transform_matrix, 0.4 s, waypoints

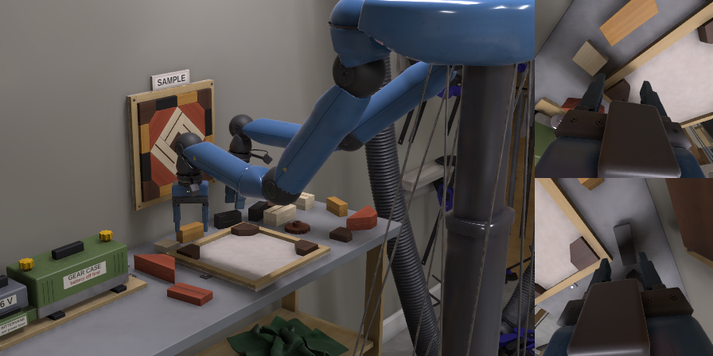R 649 -9 74, 4 11 -99, 94 -35 0, 51. L 604 213 73, -1 0 -100, -74 -67 1, 64. Base. Camera -868 1646 852, 61 -73 -30, -76 -64 0
right matrix: 0.345 0.938 0.043 0.649 0.932 -0.347 0.107 -0.009 0.115 0.003 -0.993 0.074; gripper: 0.051
left matrix: 0.668 -0.745 -0.009 0.604 -0.745 -0.668 0.000 0.213 -0.006 0.007 -1.000 0.073; gripper: 0.064
base: 0.000 0.000 0.000

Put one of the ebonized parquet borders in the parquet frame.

right matrix: 0.307 0.951 0.040 0.655 0.945 -0.309 0.110 0.004 0.117 0.004 -0.993 0.074
left matrix: 0.667 -0.745 -0.009 0.604 -0.745 -0.667 0.000 0.213 -0.005 0.007 -1.000 0.073
